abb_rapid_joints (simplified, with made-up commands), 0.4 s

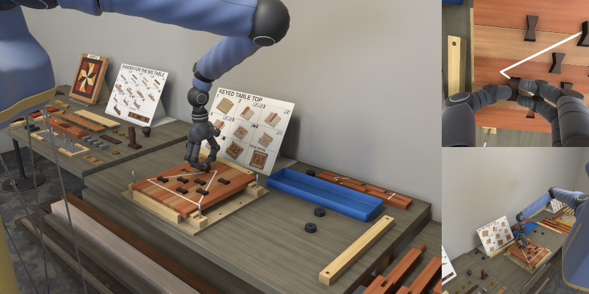R joints 64 67 -97 112 -66 -23 -25, 542 -463 81, 0 -5 -100, -92 40 -2, 10, tips 0 -18 159, 15 16 161, -15 14 160. Torso joints 900. Base. Camera -776 -992 724, 88 31 -37, 32 -95 -2
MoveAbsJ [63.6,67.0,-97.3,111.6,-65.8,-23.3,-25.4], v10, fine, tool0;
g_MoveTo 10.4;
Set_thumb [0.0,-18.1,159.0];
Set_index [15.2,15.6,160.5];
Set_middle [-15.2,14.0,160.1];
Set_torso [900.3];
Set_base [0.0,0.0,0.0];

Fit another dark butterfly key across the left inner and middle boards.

MoveAbsJ [63.0,66.6,-97.4,110.3,-65.0,-22.1,-28.3], v30, fine, tool0;
g_MoveTo 0.0;
Set_thumb [0.0,-10.0,154.0];
Set_index [15.2,7.6,156.5];
Set_middle [-15.2,10.0,158.1];
